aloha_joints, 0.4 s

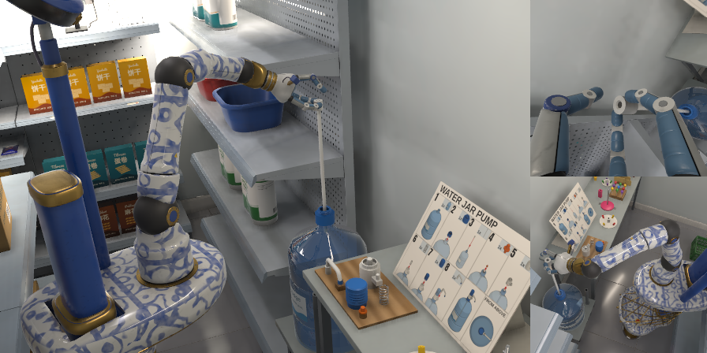R joints -23 20 3 89 -69 49 -89, 677 103 440, 78 -39 -48, -43 22 -87, 33, tips 0 -34 147, 18 8 147, -18 8 146. Torso joints 577. Camera -461 -1278 1001, 51 76 -41, 80 -59 -9
[-0.405, 0.344, 0.052, 1.561, -1.202, 0.850, -1.548, 0.23, 0.000, -0.034, 0.147, 0.018, 0.008, 0.147, -0.018, 0.008, 0.146, 0.577]

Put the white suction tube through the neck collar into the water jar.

[-0.457, 0.462, -0.011, 1.712, -1.440, 0.770, -1.190, 0.13, 0.000, -0.034, 0.147, 0.003, 0.007, 0.140, -0.003, 0.006, 0.140, 0.577]
